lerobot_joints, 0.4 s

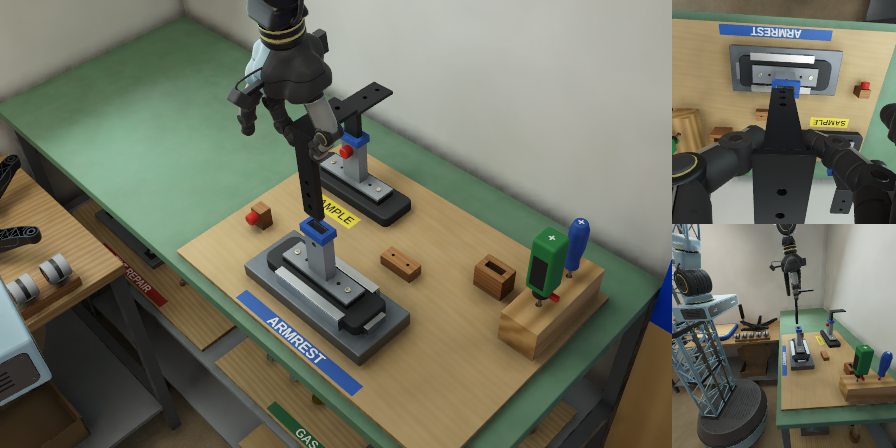R joints 20 16 19 119 -5 42 -96, 617 -25 1200, 8 2 -100, -15 99 1, 28, tips 0 -27 175, 30 95 176, 0 24 177, -30 94 176. Torso joints 654. Camera 186 -782 1872, 38 61 -70, 81 -58 -6
{"j1.pos": 19.7, "j2.pos": 16.1, "j3.pos": 18.7, "j4.pos": 118.6, "j5.pos": -5.5, "j6.pos": 41.6, "j7.pos": -96.4, "grip.pos": 19, "thumb_x.pos": 0.0, "thumb_y.pos": -27.4, "thumb_z.pos": 174.9, "index_x.pos": 30.3, "index_y.pos": 94.5, "index_z.pos": 175.9, "middle_x.pos": 0.0, "middle_y.pos": 24.2, "middle_z.pos": 177.4, "ring_x.pos": -30.3, "ring_y.pos": 94.5, "ring_z.pos": 175.9, "t1.pos": 653.9}

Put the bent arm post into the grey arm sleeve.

{"j1.pos": 19.2, "j2.pos": 17.4, "j3.pos": 18.5, "j4.pos": 119.9, "j5.pos": -6.0, "j6.pos": 39.7, "j7.pos": -95.6, "grip.pos": 9, "thumb_x.pos": 0.0, "thumb_y.pos": -5.6, "thumb_z.pos": 166.3, "index_x.pos": 30.3, "index_y.pos": 94.7, "index_z.pos": 175.7, "middle_x.pos": 0.0, "middle_y.pos": -9.9, "middle_z.pos": 162.2, "ring_x.pos": -30.3, "ring_y.pos": 94.6, "ring_z.pos": 175.8, "t1.pos": 654.1}
